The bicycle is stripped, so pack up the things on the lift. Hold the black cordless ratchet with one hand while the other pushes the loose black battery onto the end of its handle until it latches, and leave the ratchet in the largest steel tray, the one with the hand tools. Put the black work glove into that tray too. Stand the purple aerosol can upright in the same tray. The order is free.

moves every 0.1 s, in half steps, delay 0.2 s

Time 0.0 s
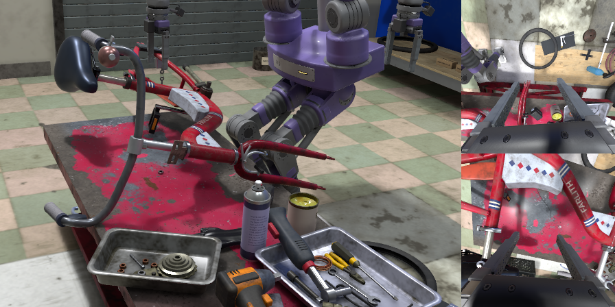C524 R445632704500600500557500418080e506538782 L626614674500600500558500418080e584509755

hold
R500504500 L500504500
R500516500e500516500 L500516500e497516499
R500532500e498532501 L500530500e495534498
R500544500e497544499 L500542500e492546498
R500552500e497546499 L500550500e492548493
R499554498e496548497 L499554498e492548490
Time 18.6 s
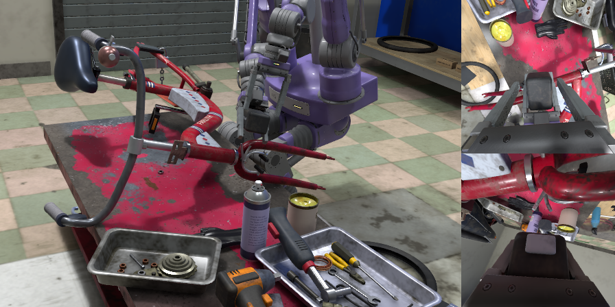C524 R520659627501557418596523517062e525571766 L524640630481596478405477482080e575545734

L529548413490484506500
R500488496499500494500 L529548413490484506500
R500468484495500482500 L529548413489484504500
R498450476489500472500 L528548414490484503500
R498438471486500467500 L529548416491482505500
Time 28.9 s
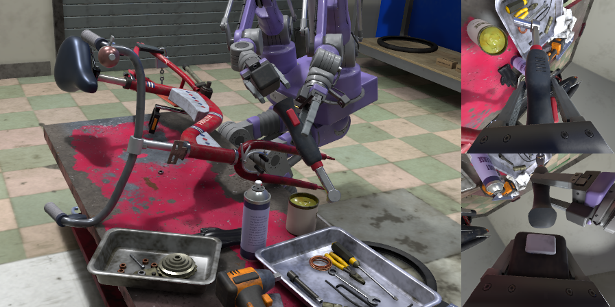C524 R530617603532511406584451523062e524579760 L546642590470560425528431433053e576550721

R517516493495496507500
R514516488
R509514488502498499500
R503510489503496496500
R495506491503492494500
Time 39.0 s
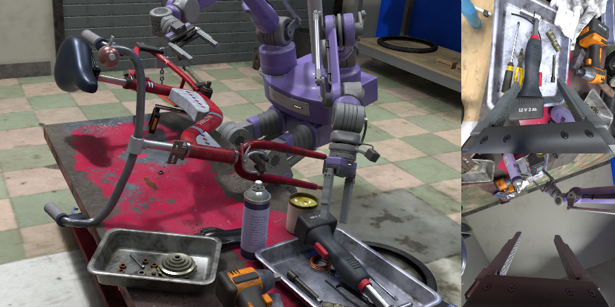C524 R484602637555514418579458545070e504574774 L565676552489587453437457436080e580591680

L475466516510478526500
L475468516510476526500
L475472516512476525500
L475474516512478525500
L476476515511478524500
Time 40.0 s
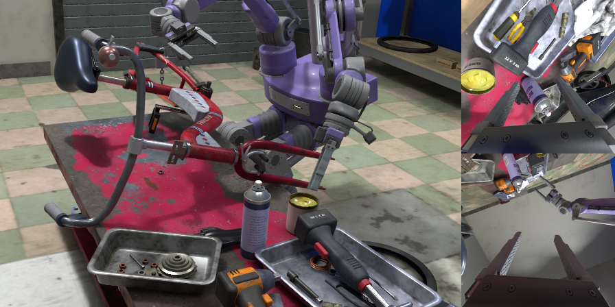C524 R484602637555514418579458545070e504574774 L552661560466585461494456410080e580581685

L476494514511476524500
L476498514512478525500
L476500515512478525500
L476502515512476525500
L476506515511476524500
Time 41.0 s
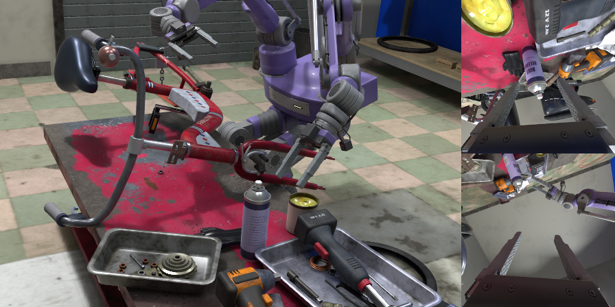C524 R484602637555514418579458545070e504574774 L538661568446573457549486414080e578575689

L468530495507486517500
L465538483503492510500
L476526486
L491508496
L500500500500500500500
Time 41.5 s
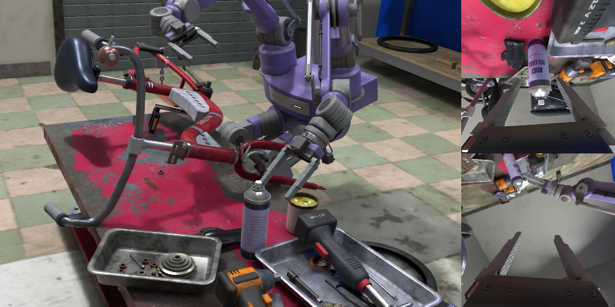C524 R484602637555514418579458545070e504574774 L530668567442567453563500422080e576579688

hold
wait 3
L502500499
hold
hold
hold
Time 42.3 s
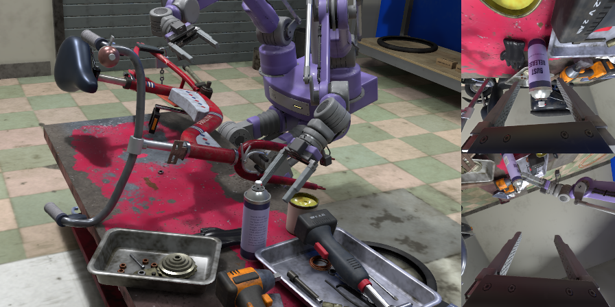C524 R484602637555514418579458545070e504574774 L530669567442567453563500422080e575580687

L487518489
L476534477
L468540472
L469536474
L468536475
L469536476
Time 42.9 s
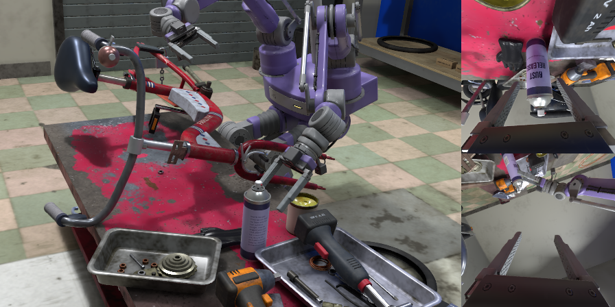C524 R484602637555514418579458545070e504574774 L527673563442567453563500422080e574587683

L472532479
L477526483
L488514491
hold
hold
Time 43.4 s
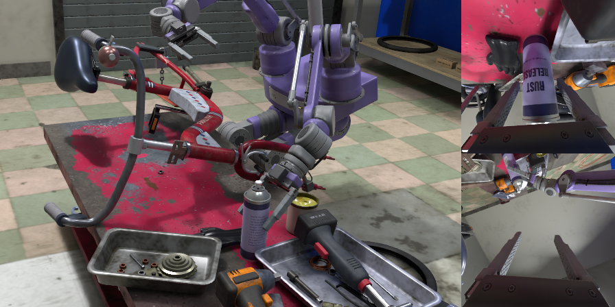C524 R484602637555514418579458545070e504574774 L518683557442567454562500422080e572600679

L500500500500500500460
L499500498500500500460
L500500500500500500460
L500500500500500500460
L500500500500500500490
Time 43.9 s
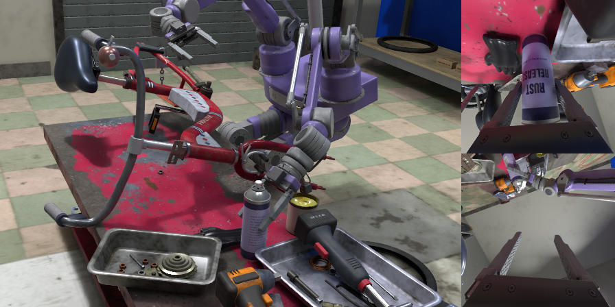C524 R484602637555514418579458545070e504574774 L517684556442567453563500422062e572601678

L500500500500500500490
L500500500500500500490
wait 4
L499478503
L497452506
L500428504
L508418498500498500500
L530430484500494500500
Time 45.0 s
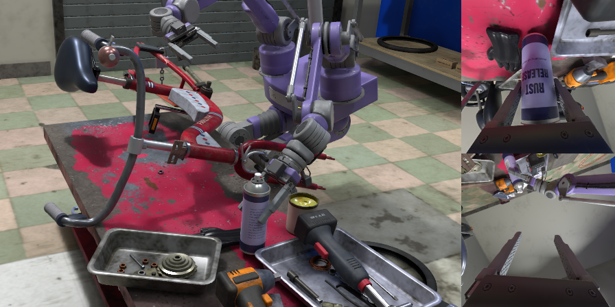C524 R484602637555514418579458545070e504574774 L517677557442567454562500422062e572598680

L551450472498488501500
L566474461498486501500
L573494458500484500500
L569508459500486500500
L561516466498488501500
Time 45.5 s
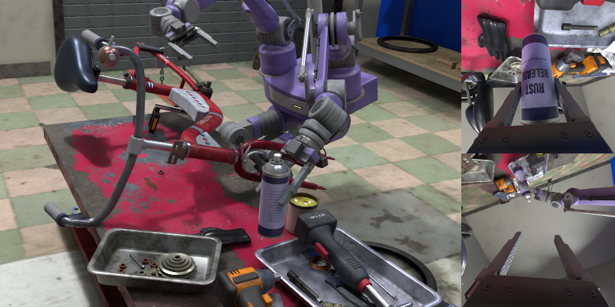C524 R484602637555514418579458545070e504574774 L529664550447567449569500428062e575591681

L544526480500492500500
L526538493500494500500
L512544500
L505542502
L504534503
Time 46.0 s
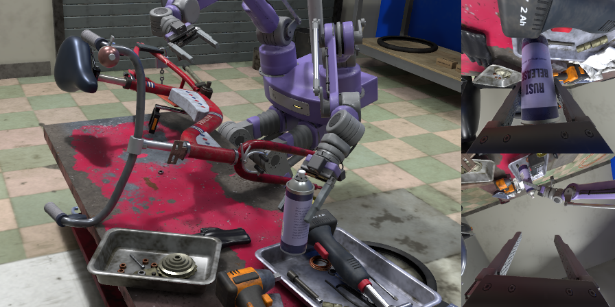C524 R484602637555514418579458545070e504574774 L541670544451567444575500434062e580597678

L503528501
L502522499
L503520496
L503518496
L503514498
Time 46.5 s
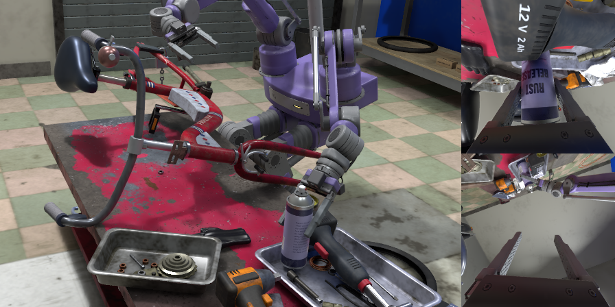C524 R484602637555514418579458545070e504574774 L542680544451567444575500434062e580602676

L502508499
hold
hold
L500502500500500500518
hold
hold
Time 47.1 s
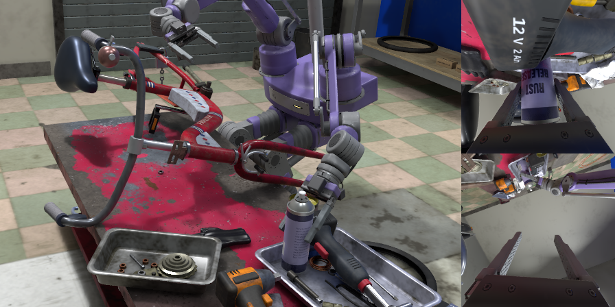C524 R484602637555514418579458545070e504574774 L542683544451567444575500434062e581605675

hold
L502496503
L512482514
L524466528
L536452540
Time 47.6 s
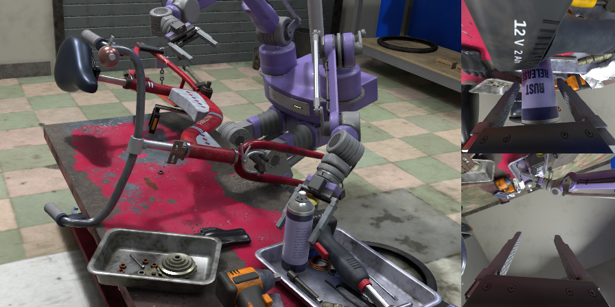C524 R484602637555514418579458545070e504574774 L543683544451567444575500434080e581604675

L539446549
L521458564504504495500
L495478578509506491500
L467500585513508486500
L445514586515512485500
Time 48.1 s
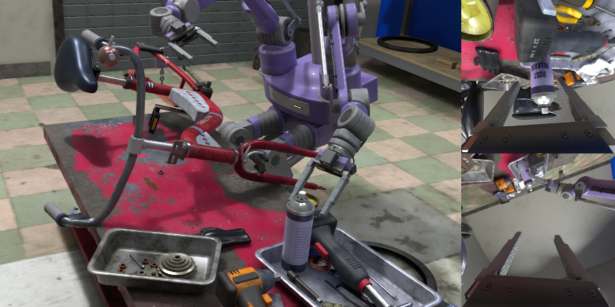C524 R484602637555514418579458545070e504574774 L549671558452569446574499433080e581585683

L426522577517514481500
L417526564519514480500
L406526545519514480500
L402528525517512481500
L406538504515510482500
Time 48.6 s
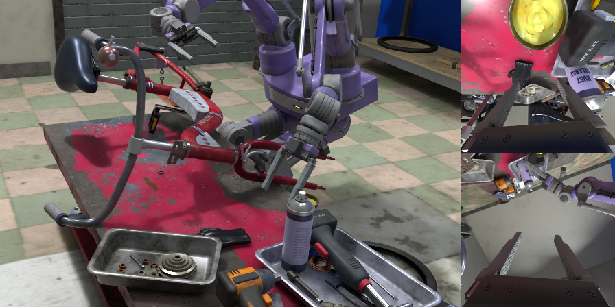C524 R484602637555514418579458545070e504574774 L532676578459583462566499425080e573575691

L416548489513508486500
L440558483508506493500
L466558484
L485536490
L495512496
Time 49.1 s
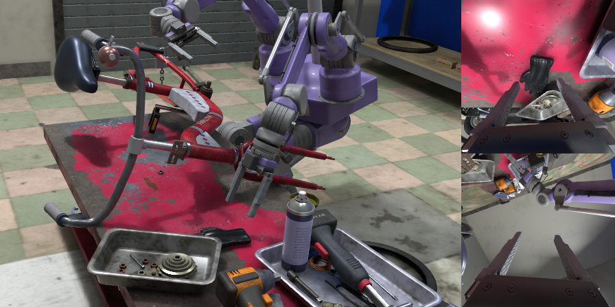C524 R484602637555514418579458545070e504574774 L511687578467591475560500420080e563592685

hold
hold
L492522493
L481544486500502500500
L477554483
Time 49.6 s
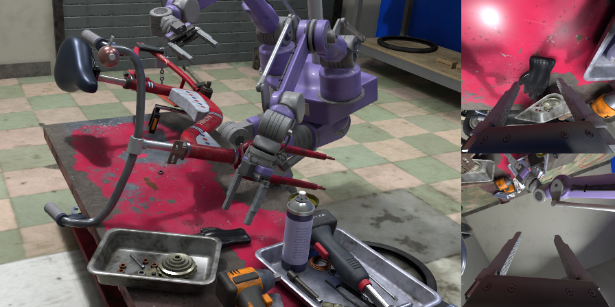C524 R484602637555514418579458545070e504574774 L509692576466591475560500420080e562597683

L479552487
L483546489
L487538489
L492522493
L496508497
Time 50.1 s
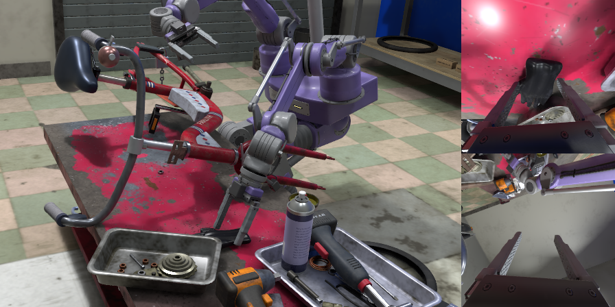C524 R484602637555514418579458545070e504574774 L504704573466591475559500419080e561614680

hold
L500504500498500501460
L500504500498500501460
L501502497499500498460
L501502497499500498490
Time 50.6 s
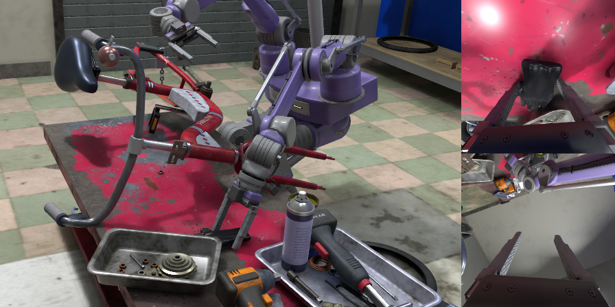C524 R484602637555514418579458545070e504574774 L503707572465590475559500419072e561617679

L501502497499500498490
L502502499499500498490
L500504500500500500490
L500502500500500500490
L501502497500498500494
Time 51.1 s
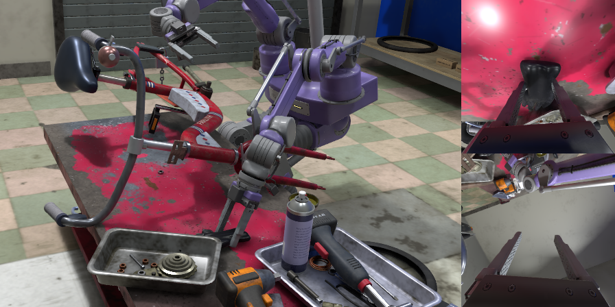C524 R484602637555514418579458545070e504574774 L503707572466591475559500419047e561618679

L499502498500498500490
L500502500
hold
L502502499499500498496
hold
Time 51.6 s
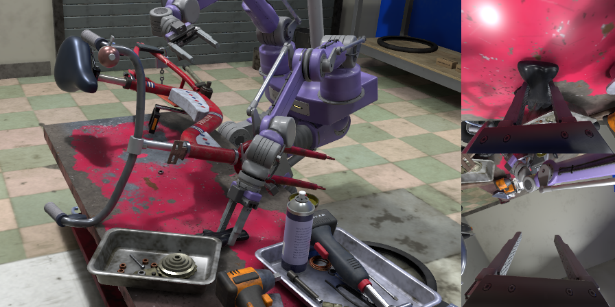C524 R484602637555514418579458545070e504574774 L503707572465590475559500419039e561618679

hold
hold
L501502497500500500490
L501502497500500500490
L502502499499500498506
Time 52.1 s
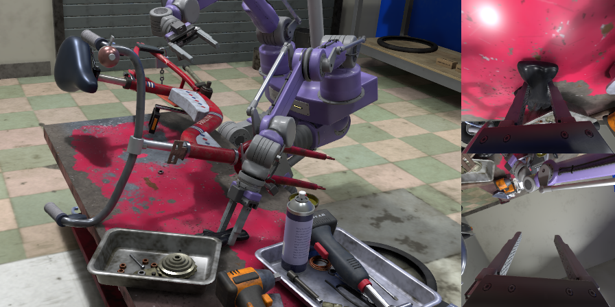C524 R484602637555514418579458545070e504574774 L503707572466591475559500419037e561617679

hold
hold
L500500500500500500500
hold
hold
hold
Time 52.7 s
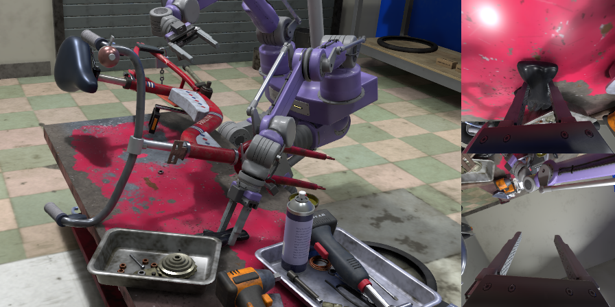C524 R484602637555514418579458545070e504574774 L503707572466591475559500419038e561617679

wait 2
L499502503
L502502524
L504500548
L504498562
L505498563
L507498562
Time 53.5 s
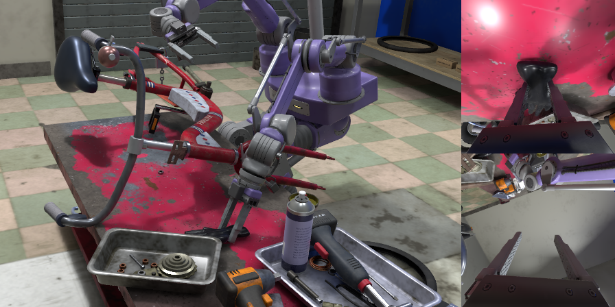C524 R484602637555514418579458545070e504574774 L503707577466590475559500419037e560609681

L506498561
L505500559
L504500553
L504500532
hold
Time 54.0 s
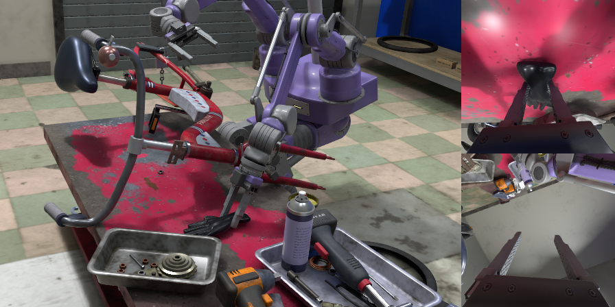C524 R484602637555514418579458545070e504574774 L505706594466590474559500419037e558592688

hold
L500500500
hold
hold
hold
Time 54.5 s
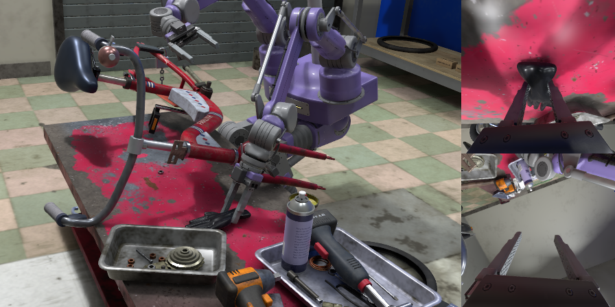C524 R484602637555514418579458545070e504574774 L505706598466590475559500419037e557589689

hold
hold
hold
hold
hold
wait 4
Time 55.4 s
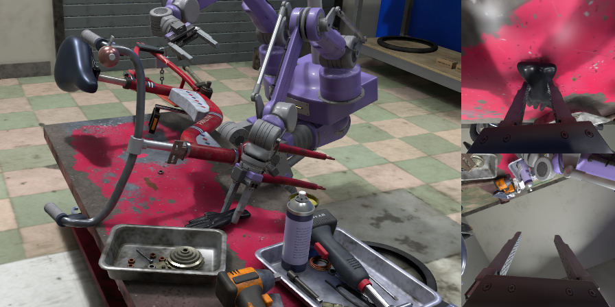C524 R484602637555514418579458545070e504574774 L505706598466591475559500419037e558590689

hold
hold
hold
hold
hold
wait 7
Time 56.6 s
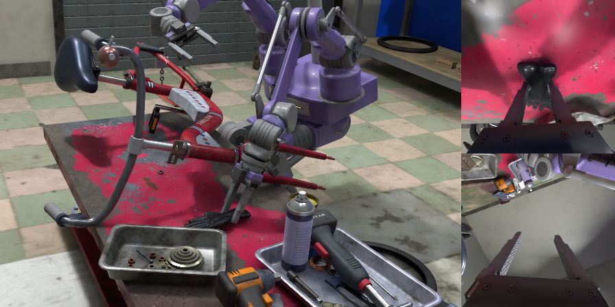C524 R484602637555514418579458545070e504574774 L505706598466591475559500419037e558590689

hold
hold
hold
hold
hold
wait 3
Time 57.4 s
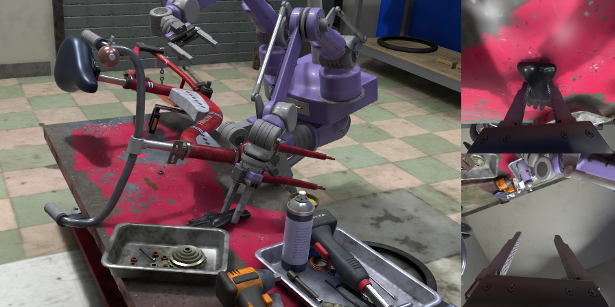C524 R484602637555514418579458545070e504574774 L505706598466591475559500419037e558590689

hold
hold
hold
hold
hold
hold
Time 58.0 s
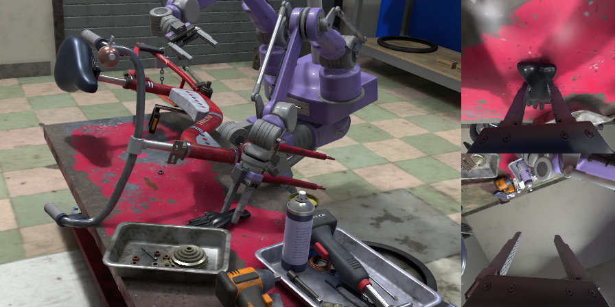C524 R484602637555514418579458545070e504574774 L505706598466591475559500419037e558590689

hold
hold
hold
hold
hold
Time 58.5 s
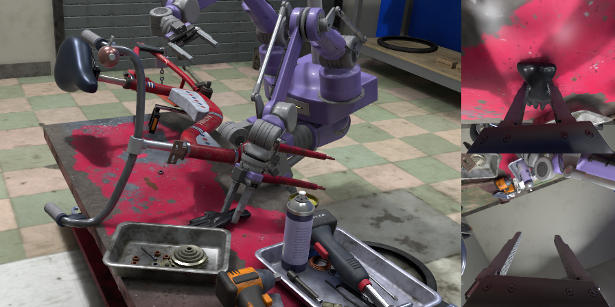C524 R484602637555514418579458545070e504574774 L505706598466591475559500419037e558589689

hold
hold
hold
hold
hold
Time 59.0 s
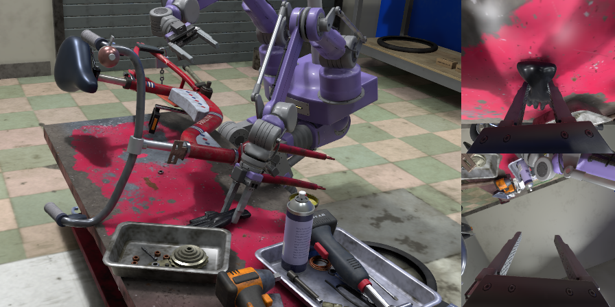C524 R484602637555514418579458545070e504574774 L505706598466591475559500419037e558589689

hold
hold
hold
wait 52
L517480506499488503500
L535460513498474505500
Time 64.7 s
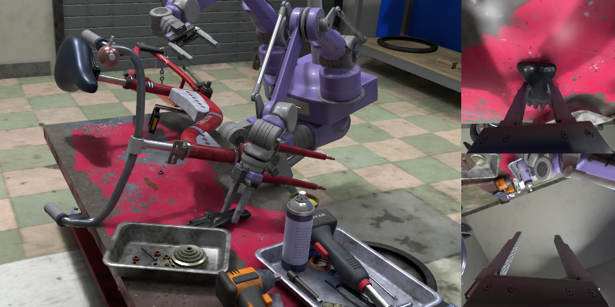C524 R484602637555514418579458545070e504574774 L505706598466591475559500419037e558589689

L545448516499466507500
L547444515500464509500
L550442516499464510500
L551440518499464510500
L551440518499464510500
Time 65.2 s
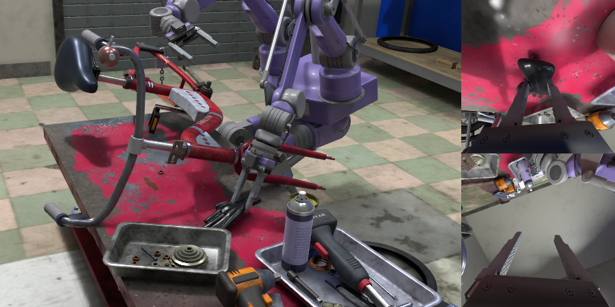C524 R484602637555514418579458545070e504574774 L514696601468589467576503435037e561577695

L551442518499464507500
L551442518499462507500
L551442518499462510500
L553442517499464510500
L553444517498464508500
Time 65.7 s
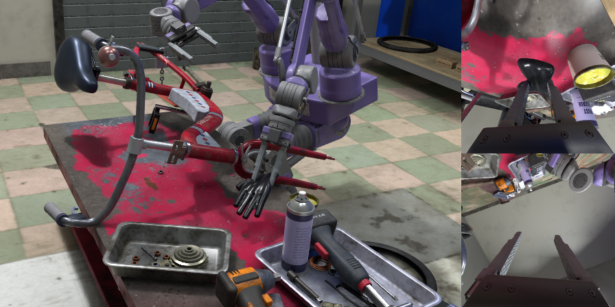C524 R484602637555514418579458545070e504574774 L528679606474586455593510465037e567562708

L552444515498464508500
L552446512499464510500
L555452499499462510500
L557460487498462508500
L559470467498464508500
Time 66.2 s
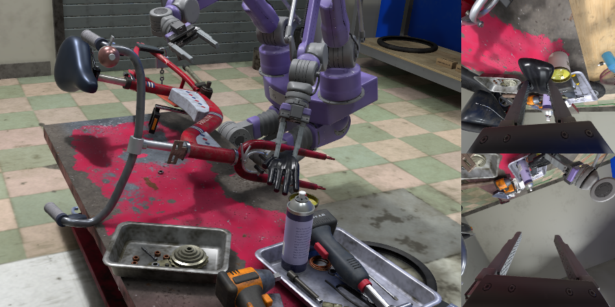C524 R484602637555514418579458545070e504574774 L542664610483583447598518498037e572551721

L562478447498464508500
L562492427499466507500
L559504412499470507500
L552514405499474507500
L547520403498478505500
